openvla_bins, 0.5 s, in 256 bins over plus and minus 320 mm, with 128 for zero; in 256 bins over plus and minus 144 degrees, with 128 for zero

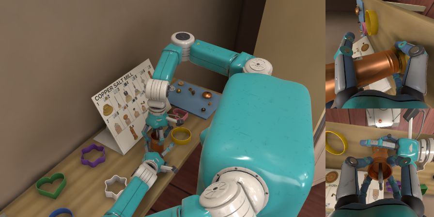R -21 107 1039, -1 79 61, -95 19 -26, 45, tips 0 -29 122, 30 0 122, 0 30 122, -29 0 122. L -19 182 1109, 21 -22 95, 60 80 5, 109, tips 0 50 122, 73 0 123, 0 -73 123, -51 0 123. Base. Camera 1697, 1 -79 -62

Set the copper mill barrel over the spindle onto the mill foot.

128 129 129 128 142 139 61 128 128 128 128 128 128 128 128 128 128 128 128 128 128 128 128 128 128 216 128 128 128 128 128 128 128 128 128 128 128 128 128 128 128
